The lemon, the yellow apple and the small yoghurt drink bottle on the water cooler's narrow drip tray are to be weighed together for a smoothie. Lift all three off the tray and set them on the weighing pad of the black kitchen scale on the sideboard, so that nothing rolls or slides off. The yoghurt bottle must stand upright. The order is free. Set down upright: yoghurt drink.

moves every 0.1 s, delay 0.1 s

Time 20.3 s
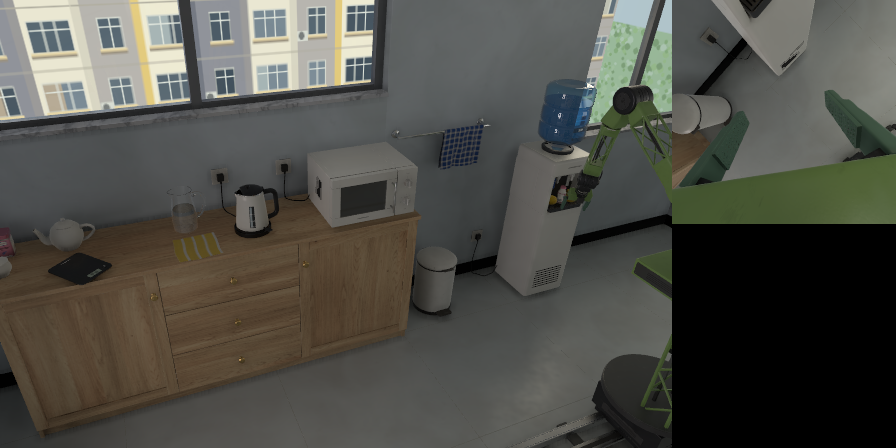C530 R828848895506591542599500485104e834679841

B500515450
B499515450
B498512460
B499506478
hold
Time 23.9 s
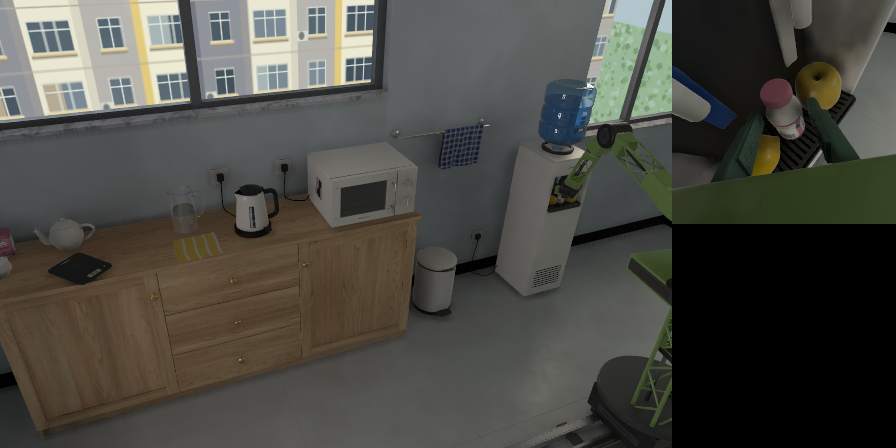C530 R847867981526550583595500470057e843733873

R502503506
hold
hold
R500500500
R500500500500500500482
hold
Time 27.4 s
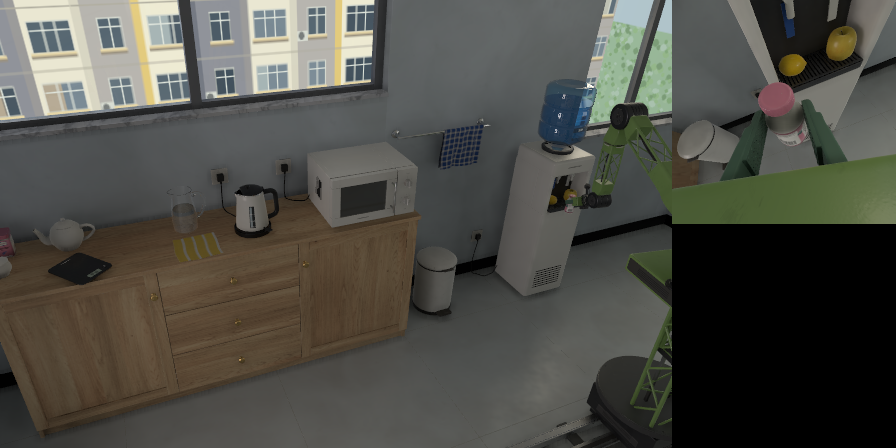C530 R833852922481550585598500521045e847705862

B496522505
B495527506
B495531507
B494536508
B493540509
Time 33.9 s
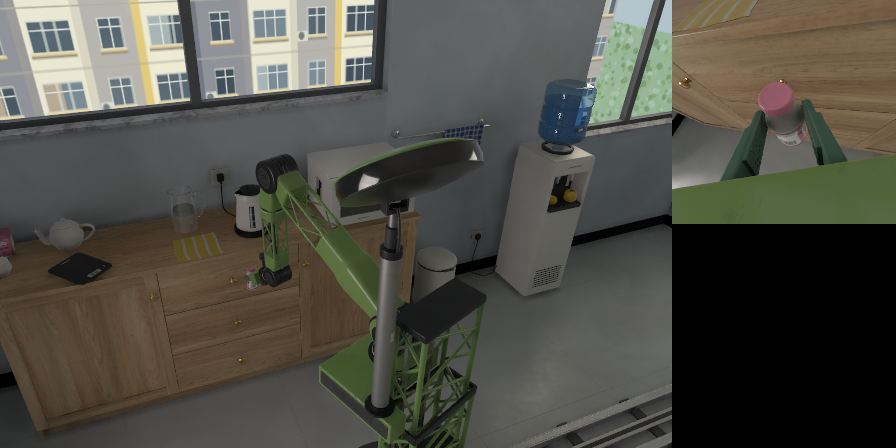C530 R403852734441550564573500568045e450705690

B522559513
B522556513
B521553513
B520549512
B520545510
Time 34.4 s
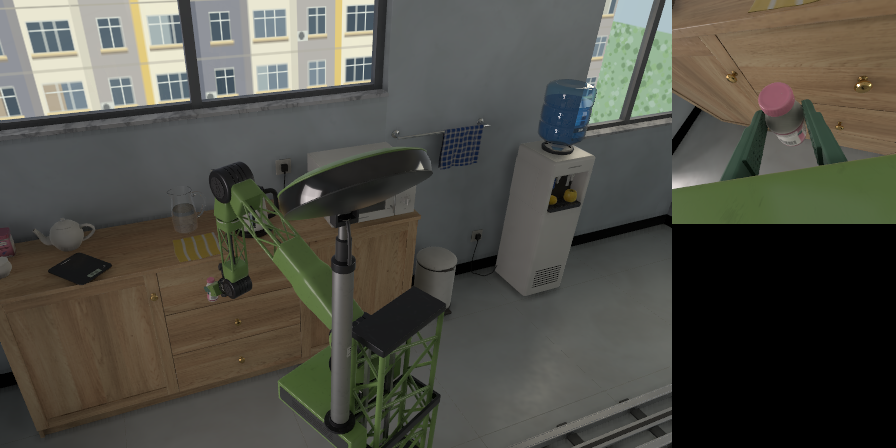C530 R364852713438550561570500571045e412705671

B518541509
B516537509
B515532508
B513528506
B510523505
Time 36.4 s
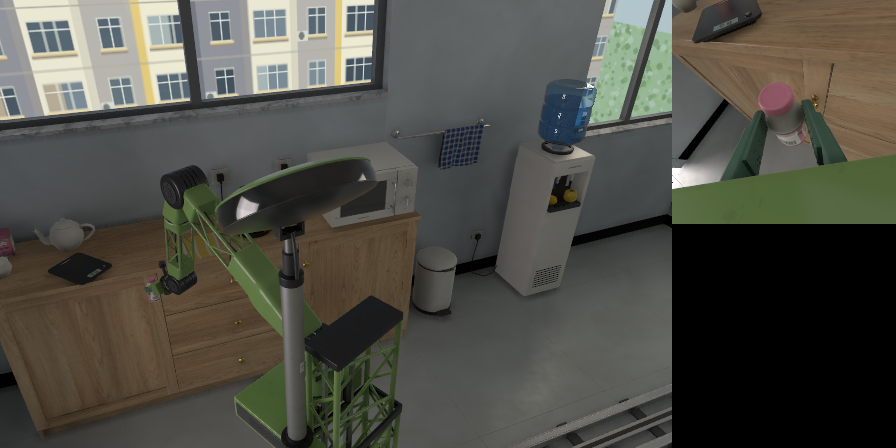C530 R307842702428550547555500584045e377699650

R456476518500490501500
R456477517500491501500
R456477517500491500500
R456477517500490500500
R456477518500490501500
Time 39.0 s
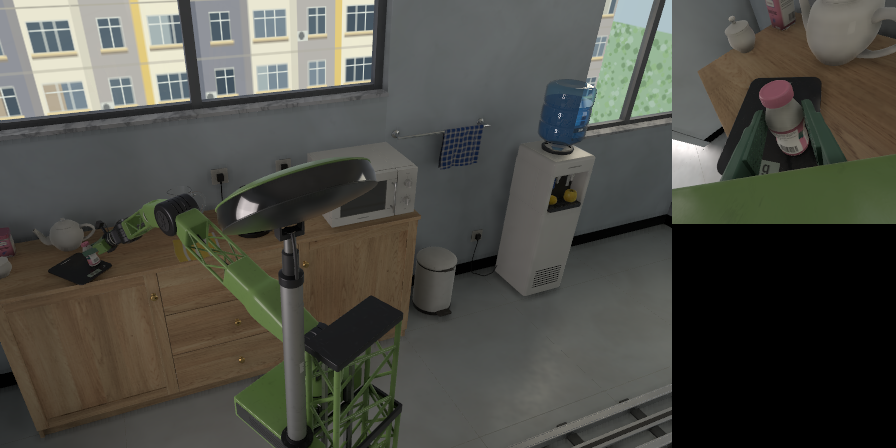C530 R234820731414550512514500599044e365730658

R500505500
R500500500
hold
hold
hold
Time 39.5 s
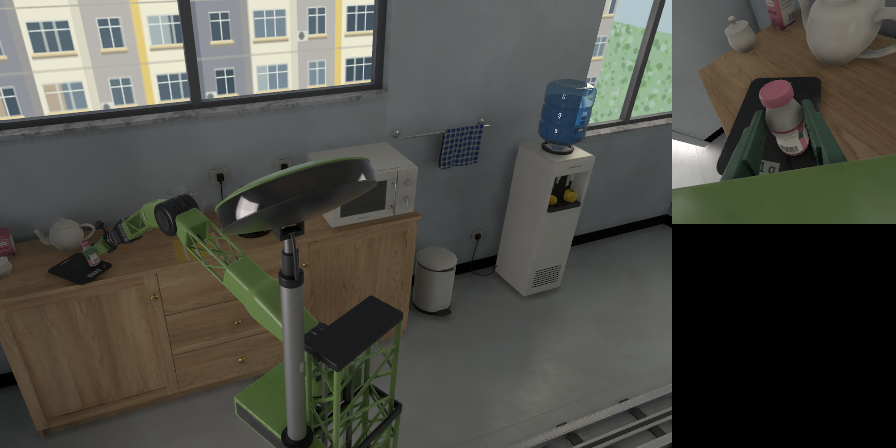C530 R234820731414550512514500599044e365731658

hold
hold
R500500500500500500513
hold
hold
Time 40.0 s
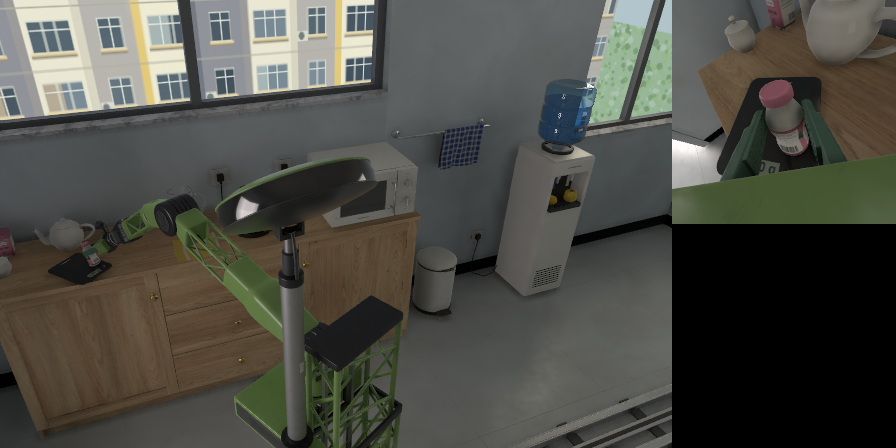C530 R234820731414550512514500599046e365731658

hold
R502500500
R511494499
R522488497
R532482495500501500500
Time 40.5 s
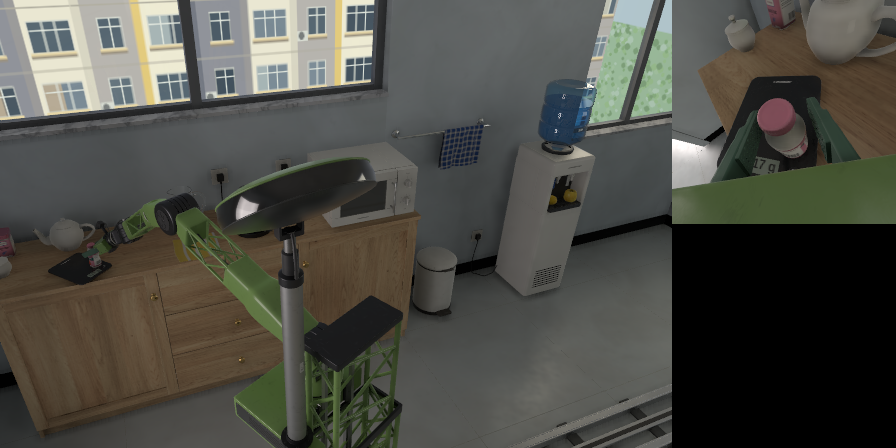C530 R236819730414550512513500599057e366728658

R538483492500503499500
R544486488499506498500
R547491484499510498500
R544497484499512498500
R540501484499513497500
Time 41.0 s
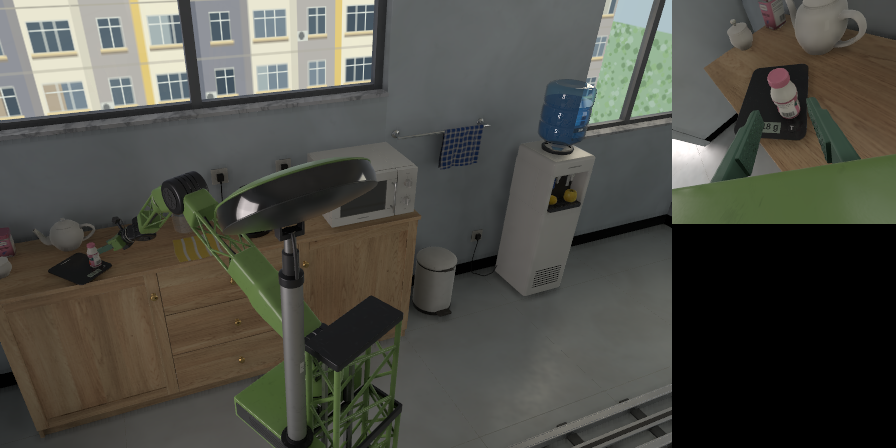C530 R258811726416551520523500597057e376704654

R541506483499513496500
R544511481498513495500
R546517481497513494503
R545525481497513493500
R544530480496512492506
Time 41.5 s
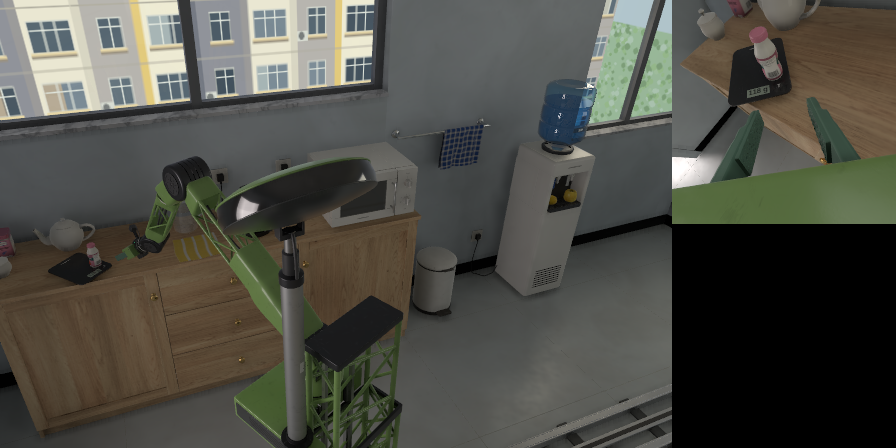C530 R282815716427557537546500589057e382688645

R543535480494511492500
R542537482494511492504
R541540482494510491500
R539541482493509491503
R538542482492509491500
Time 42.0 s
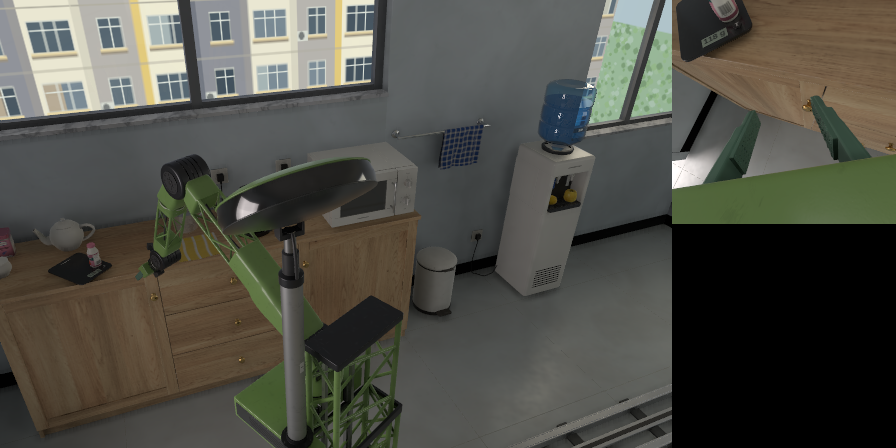C530 R306834706445570545563500578067e381687643

R537543482492509491504
R536543482492508492500
R536543483492508492504
R537543483492508492500
R535542482491508493503
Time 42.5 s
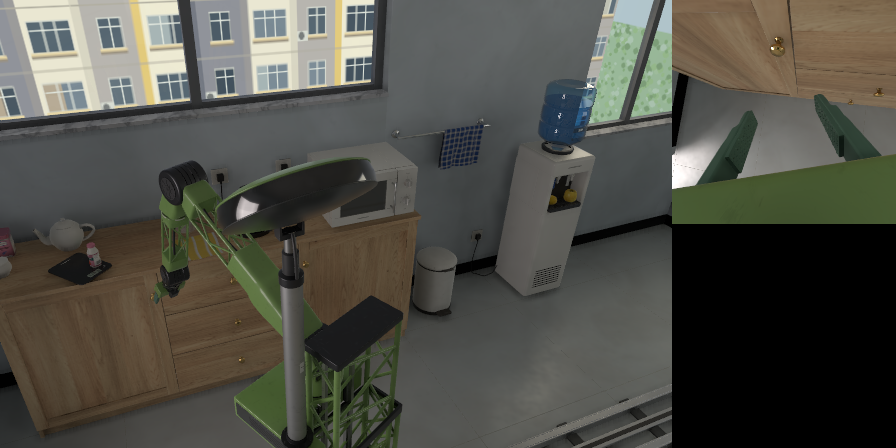C530 R326857697463583541575500566078e377694646

R535540482491508493500
R531536485492507494500
R524528488494505496500
R516518492496503497500
R507508496
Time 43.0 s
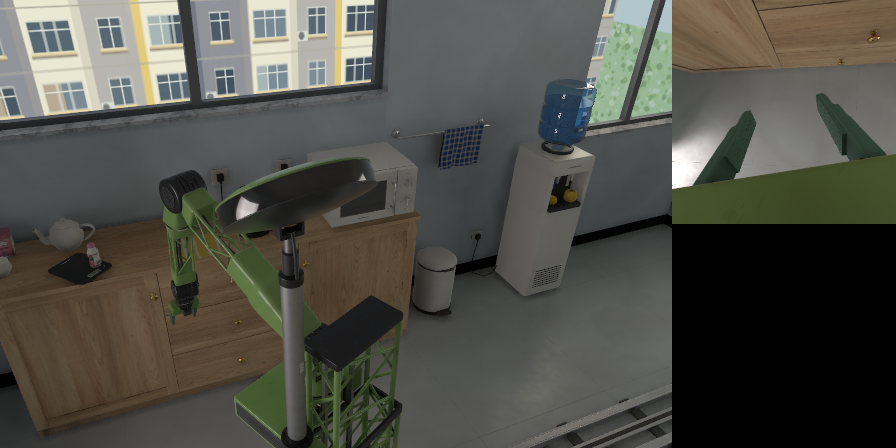C530 R343877688478592532583500556081e375705652

hold
hold
hold
hold
B499498499
B498496498
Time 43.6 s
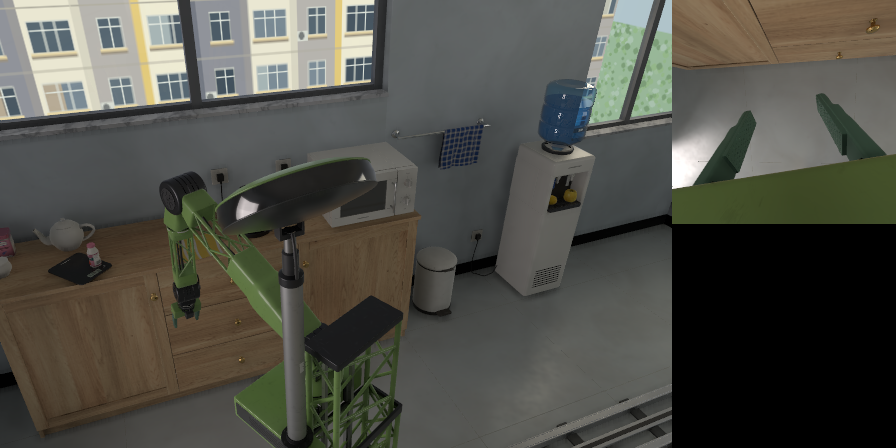C530 R345879687480593531583500555081e374707653

B496493497
B495490496
B494487495
R500500500 B493485494
B492483493
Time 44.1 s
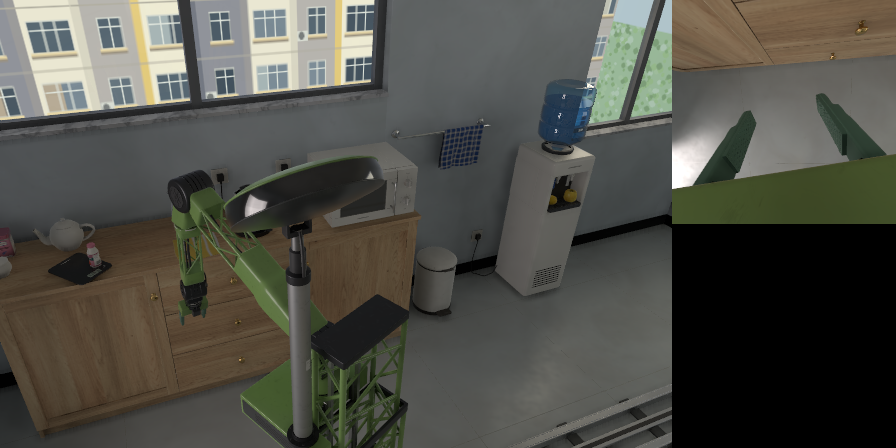C530 R353879692480593532584500554081e380707657

B491481492
B490478490
B489475489
B487472489
B487469488
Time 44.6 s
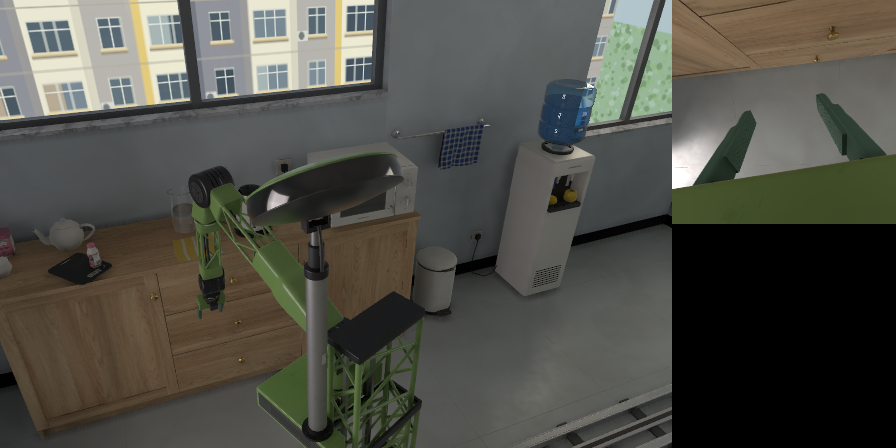C530 R370879702481593532586500551081e396706665

B487467487
B485465486
B485462485
B485459484
B484457483
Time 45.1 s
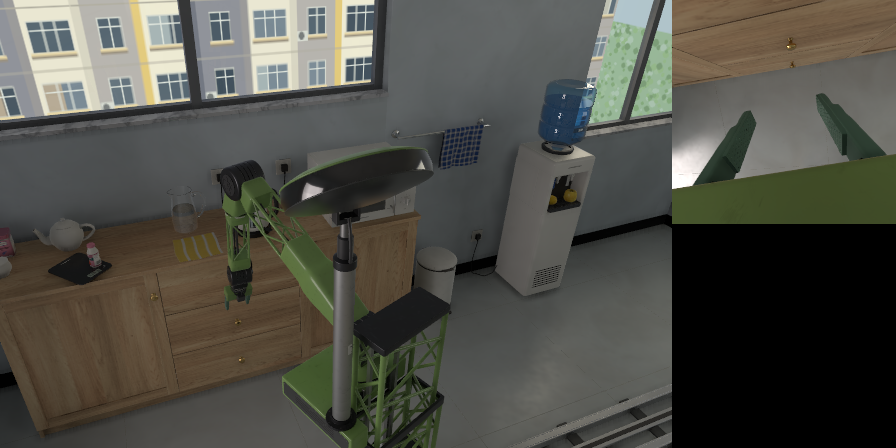C530 R398879718483593533589500546081e420706679

B483455483
B483453482
B484450481
B484447480
B484445479
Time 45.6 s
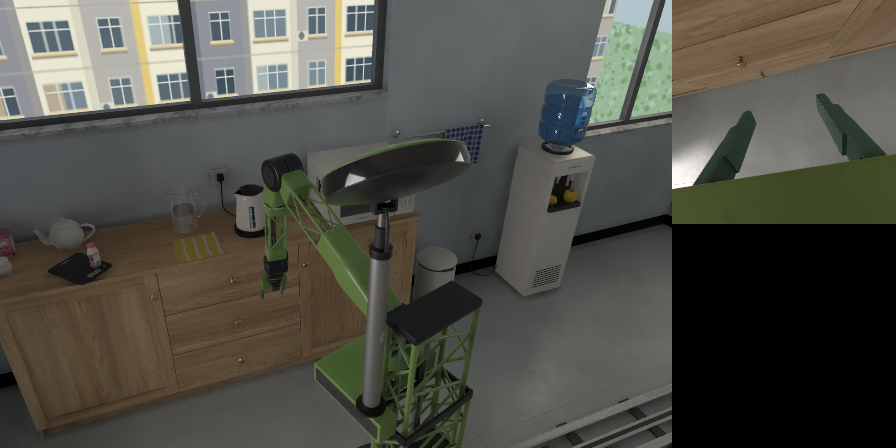C530 R435879737485593534592500540081e454706697

B484444479
B484442479
B486439478
B486437477
B486436477
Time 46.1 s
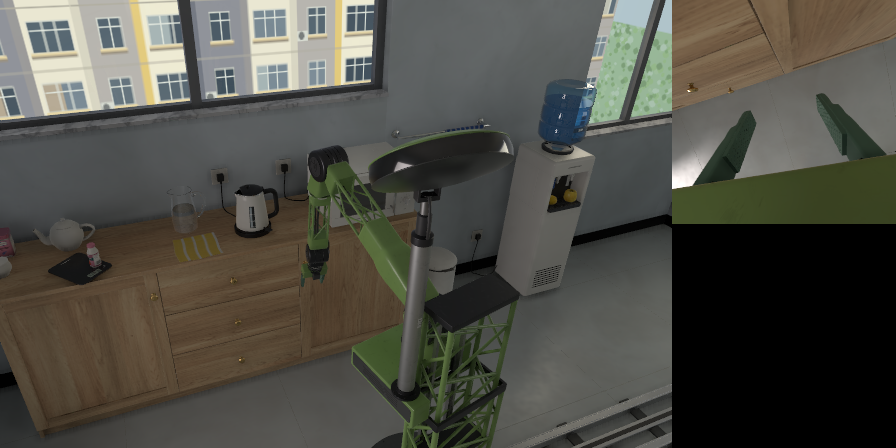C530 R480879760488593535595500532081e495706717

B488435477
B489433476
B489432476
B490431476
B492430475
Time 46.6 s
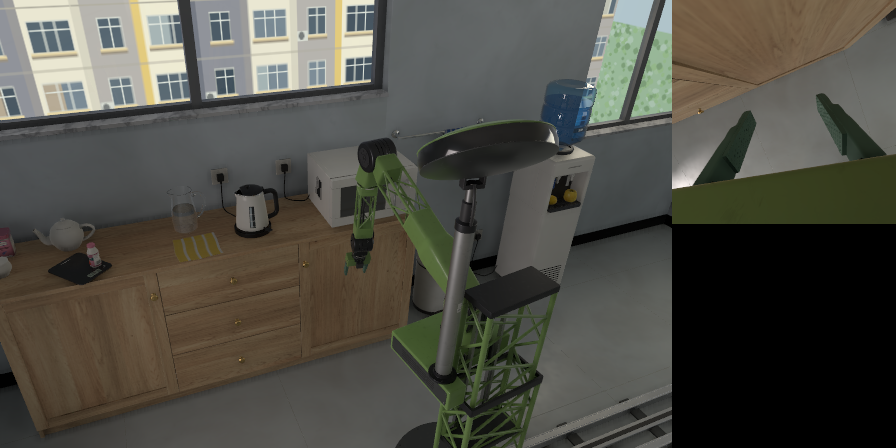C530 R532879783491593536597500524081e543706739

B494429475
B495428475
B495428475
B497428475
B499428475
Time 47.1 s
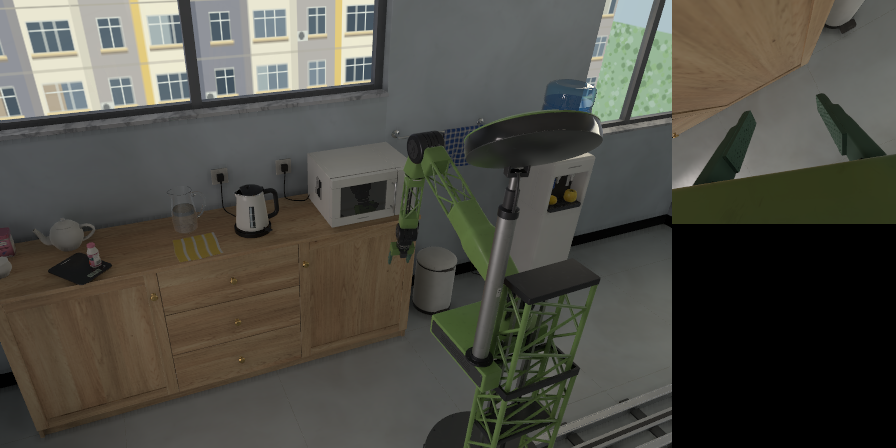C530 R587879807495593537599500514081e594706761

B500429476
B501429476
B503430475
B504430475
B505431476
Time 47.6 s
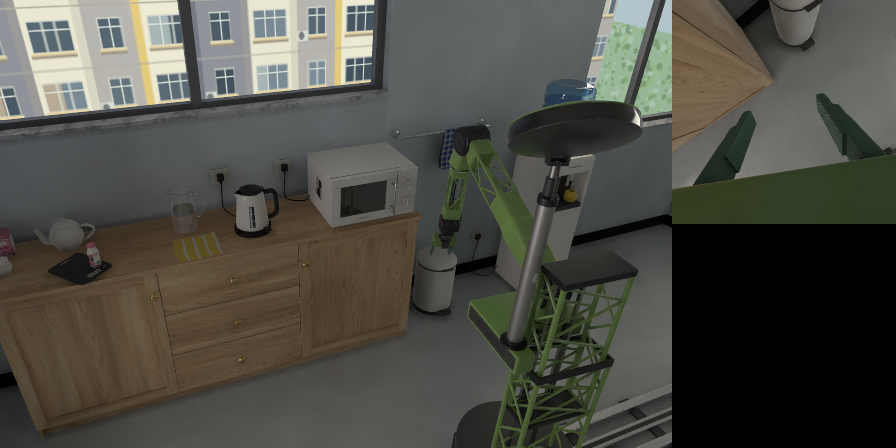C530 R643879828498593537600500505081e645706782

B507432477
B507434477
B508435477
B510437477
B510438478
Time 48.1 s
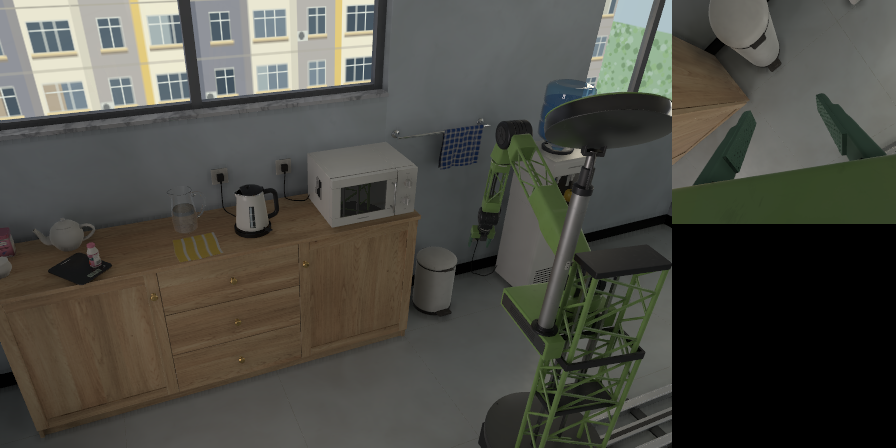C530 R695879846502593537600500496081e694706800

B511440478
B512442479
B512445480
B513447480
B513449481
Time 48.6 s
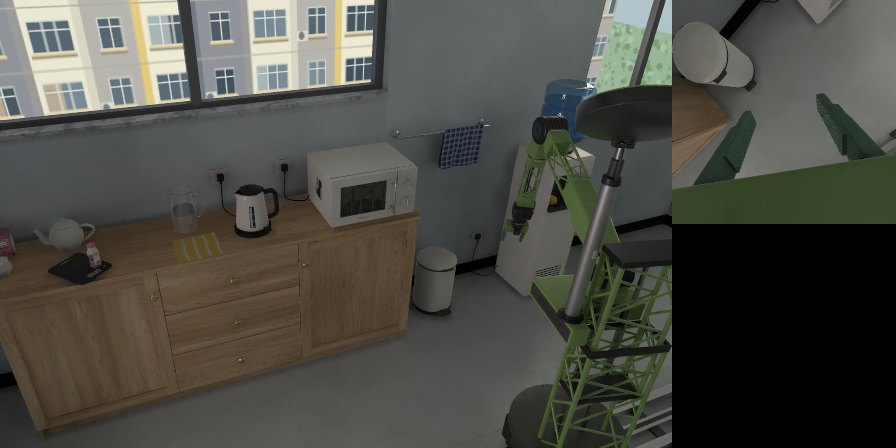C530 R743879861505593537599500488081e738706815

B513451482
B513453482
B513456483
B513459484
B513461485
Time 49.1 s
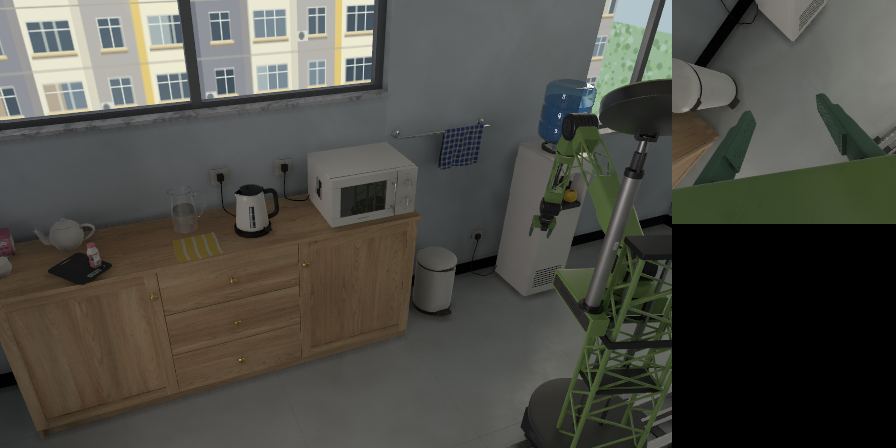C530 R782879872507593537598500481081e776706827

B513464486
B512466487
B511469488
B511472488
B510474489
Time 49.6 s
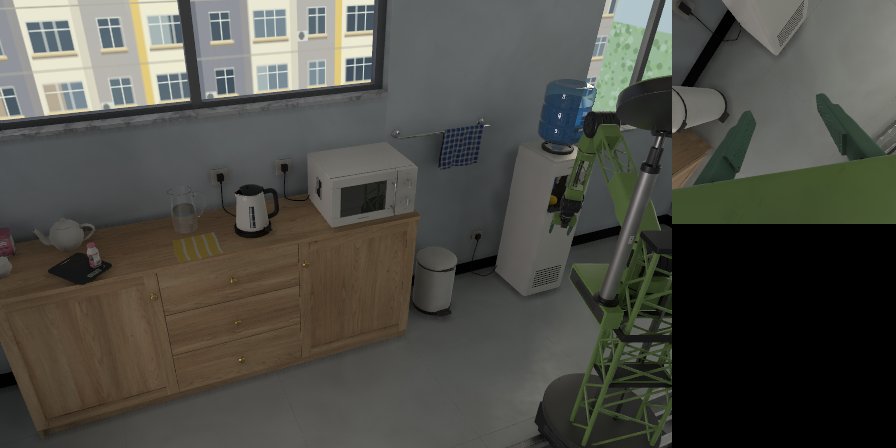C530 R811879880509593536597500476081e804706835

B509477491
B509480492
B507482493
B506484494
B506488495
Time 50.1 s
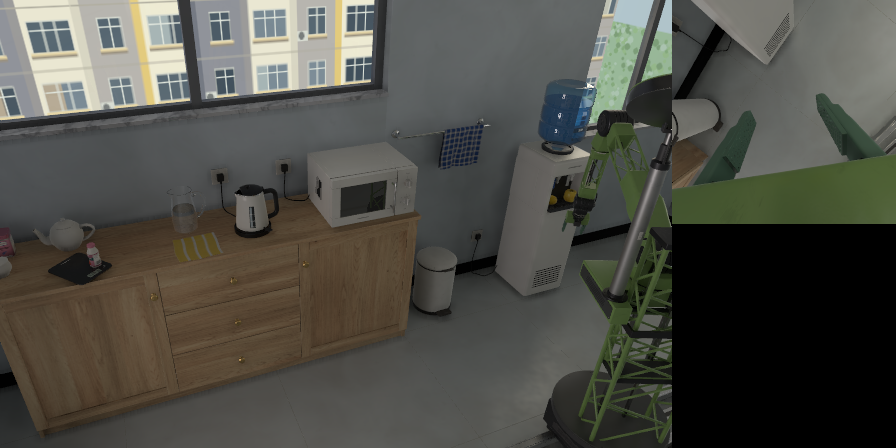C530 R830879884510593536596500473081e822706840

B504490496
B503493497
B503496498
hold
hold
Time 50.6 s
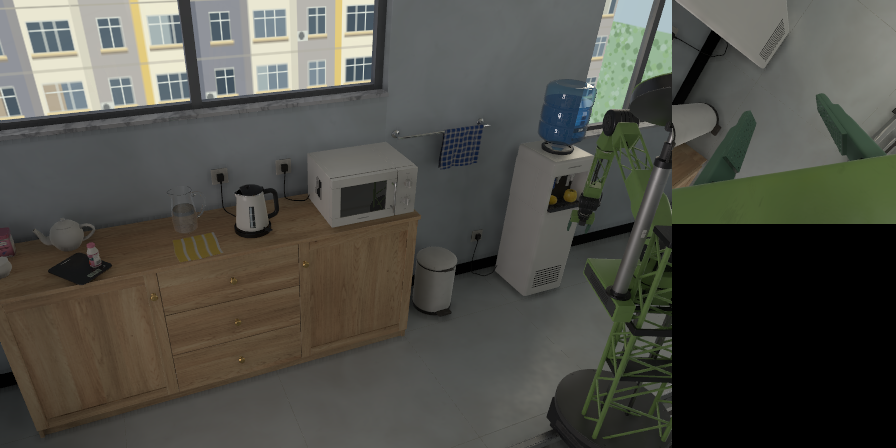C530 R837879887511593536596500472081e829706842

hold
hold
hold
R503498513503501499500
R506496528505503498500
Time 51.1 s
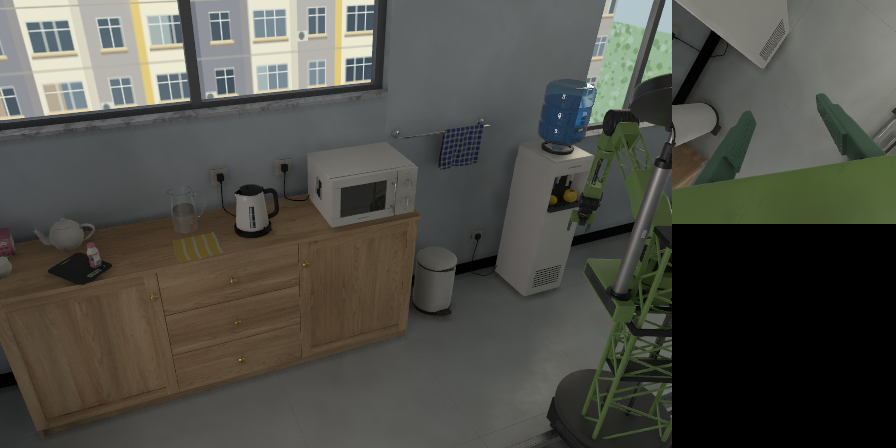C530 R837879887511593536596500471081e829706842

R509494540507505498500
R511491547510506497500
R512490551511506496500
R512490552510506495500
R513491552510506495500
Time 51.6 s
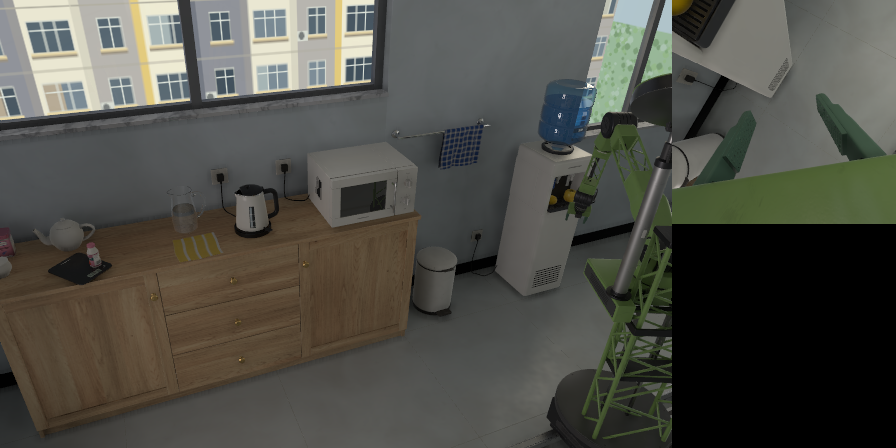C530 R842875911520585549593500462081e829710844

R513491552511506495500
R513490552511505495500
R513489552510505495500
R513490551510506495500
R513490551510506494500
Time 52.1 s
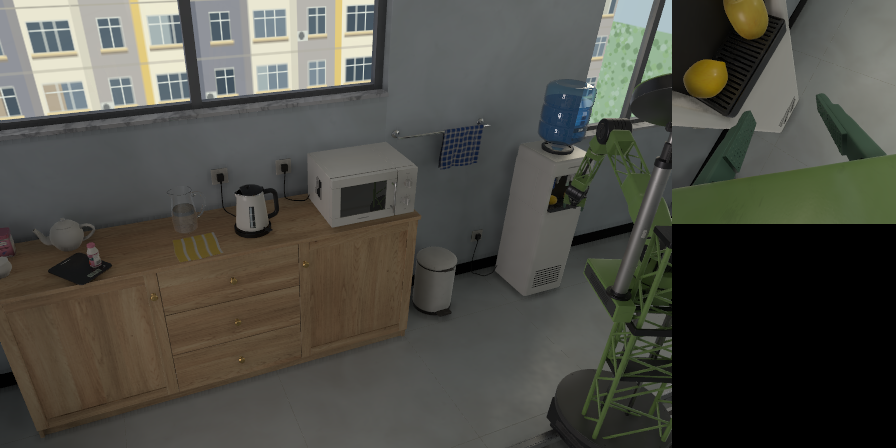C530 R849869940533573560588500452081e827719848

R513491551510506494500
R512492551509506495500
R511495549508505495500
R510498546507503495500
R506501536505502497500
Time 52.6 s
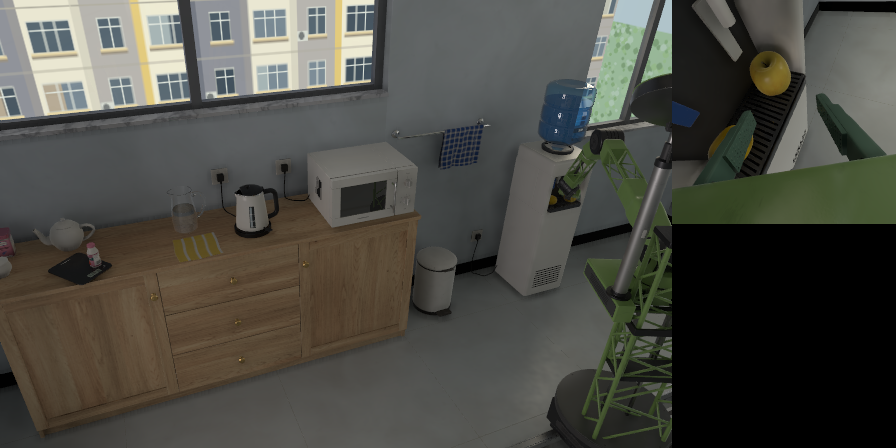C530 R855866967546559567583500444081e826734854

R503503524
R501501512
R501501505
hold
hold
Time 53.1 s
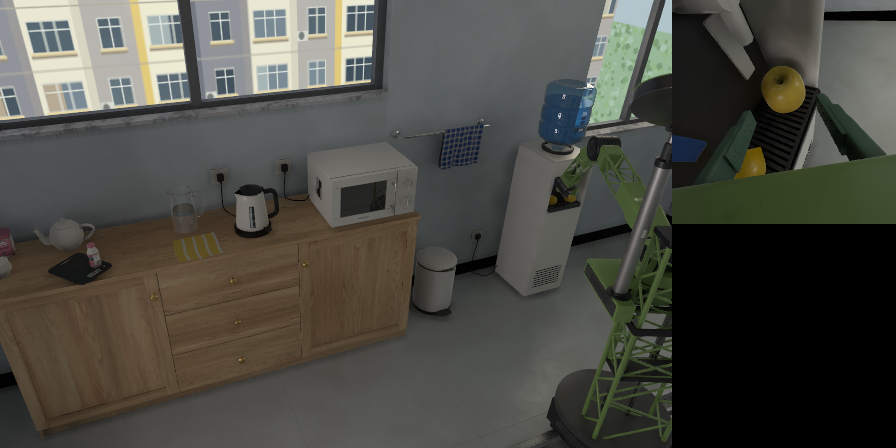C530 R856866976548556568582500442081e826744857

hold
hold
R506506508
R512512515
R514517519
R514515519
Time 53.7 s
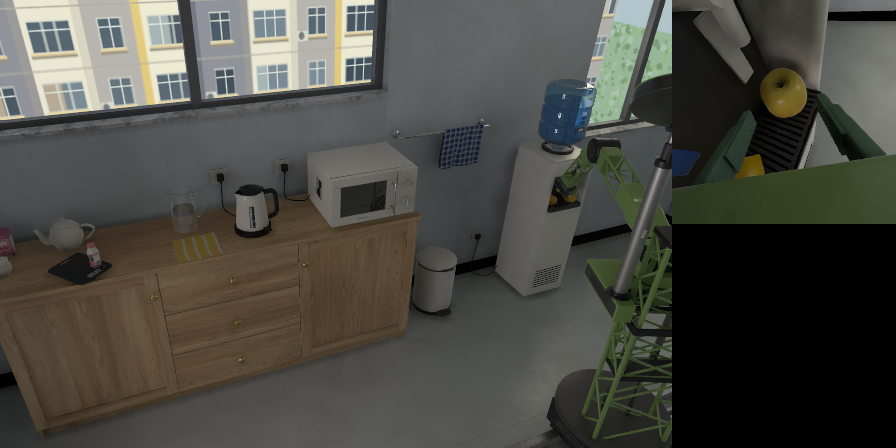C530 R859869979548556568582500442081e827749858

R513514517
R511513515
R508510513
R507508511
R504505506
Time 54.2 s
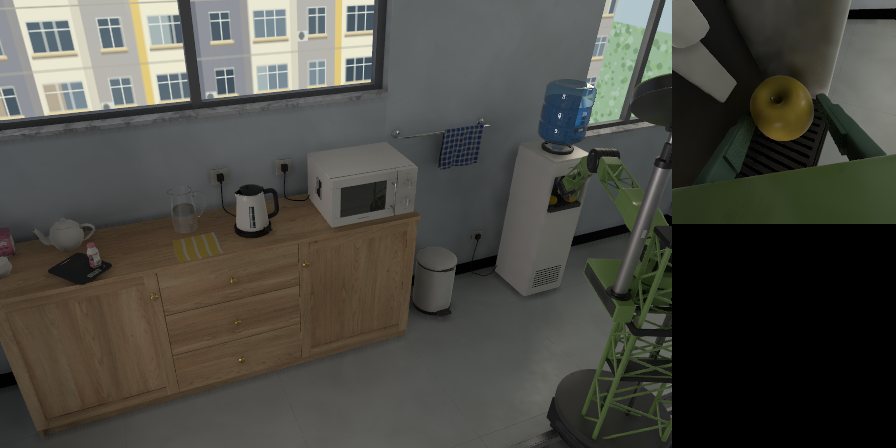C530 R865876988548556568582500442081e831763860

hold
R500499500
hold
R501500500500500500483
hold
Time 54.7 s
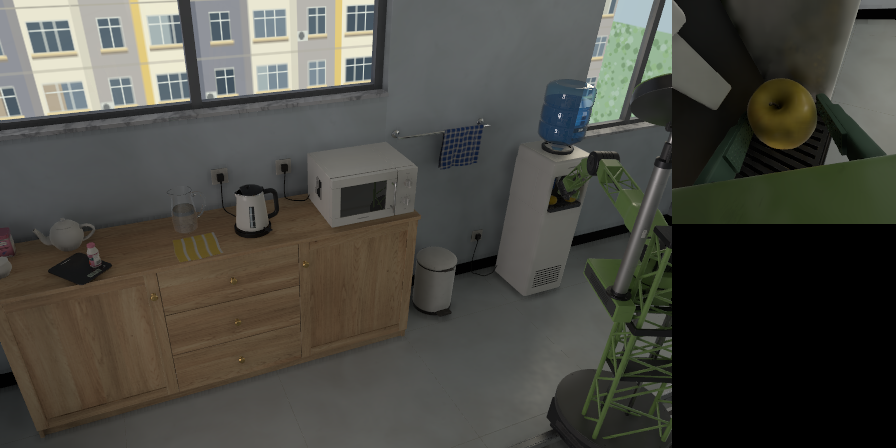C530 R866878990548556568582500442081e832766860

R500500500
hold
hold
hold
R499494493
R498488485500500500504
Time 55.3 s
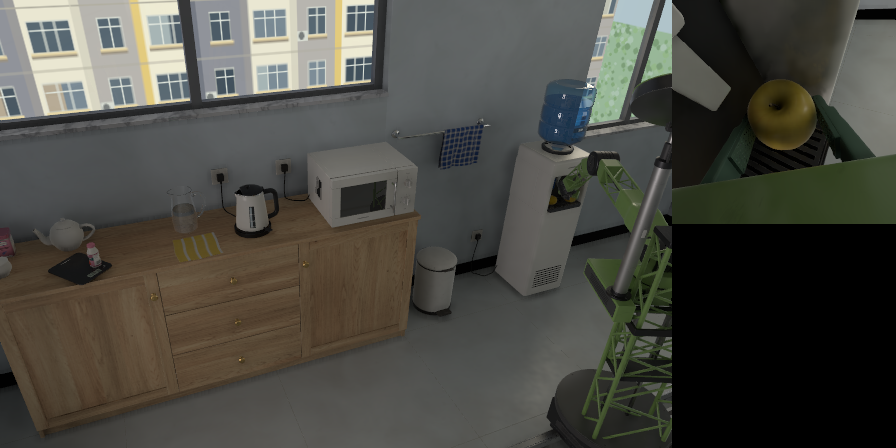C530 R866878990548556568582500442071e832766860

R499484474
R501488464
R502488458
R501488457
R499489455
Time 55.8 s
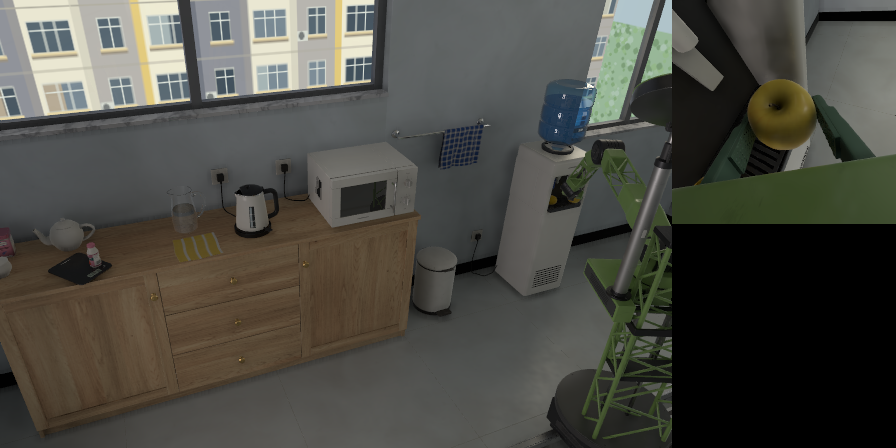C530 R866871974547556568582500443071e833747857

R497490453500500500500
R495490452500499500500
R494490451
R493490450499499500500
R493490449
